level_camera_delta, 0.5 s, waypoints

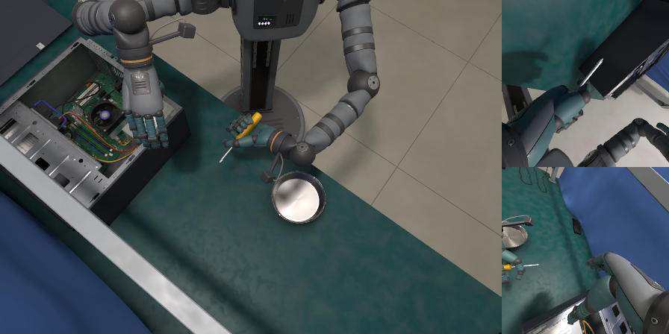R -178 726 385, 0 100 0, 13 0 -99, 96, tips 15 -12 123, 21 106 124, 4 106 125, -13 107 122, -28 104 102. L -43 848 464, -71 -37 59, 38 -92 -12, 0, tips 51 -91 71, 20 -41 64, 5 -40 64, -6 -33 65, -13 -30 60. Camera 1034, 2 93 35, 100 -2 0

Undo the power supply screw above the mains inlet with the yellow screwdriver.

R500500500500500500500 L496492545502501508500t493502503i499499500m501499496r497497496l502500500
